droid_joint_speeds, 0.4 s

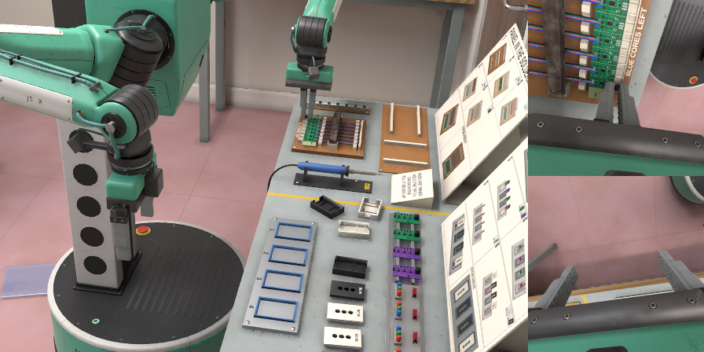R joints 65 131 -68 116 106 -85 -12, 208 -661 928, 0 0 -100, 0 100 0, 110. L joints 98 29 -103 125 -90 78 6, 412 61 813, 0 -1 -100, -100 0 0, 7. Torso joints 491. Base. Camera 543 -1580 1621, -12 85 -52, 99 16 3

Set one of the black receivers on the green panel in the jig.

[0.00, 0.00, 0.00, 0.00, 0.00, 0.00, 0.00, 0.00, -0.01, 0.00, -0.01, 0.00, -0.02, -0.01, 0.01, 0.96, 0.000, 0.000, 0.000, 0.000]
